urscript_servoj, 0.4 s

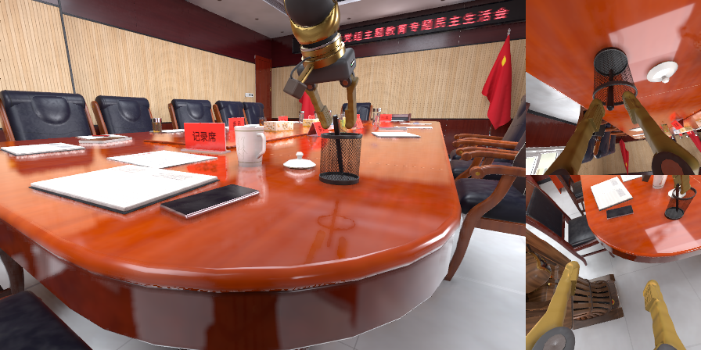R joints 120 59 86 124 132 55 4, 359 -91 219, 5 73 -68, 85 -39 -35, 100. L joints 137 -3 -1 75 11 -26 -9, 674 209 128, 56 -7 -83, 6 100 -4, 31. Torso joints 225. Camera 164 51 140, 82 53 -23, 54 -84 -1
servoj([2.1008, 1.0303, 1.4928, 2.1627, 2.2996, 0.9525, 0.0744]) # right
rq_move(0) # right
servoj([2.3851, -0.0480, -0.0142, 1.3147, 0.2002, -0.4620, -0.1615]) # left
rq_move(177) # left
set_torso([0.225])

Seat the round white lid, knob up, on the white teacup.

servoj([2.3845, -0.0492, -0.0144, 1.3134, 0.2004, -0.4631, -0.1604]) # left
rq_move(174) # left
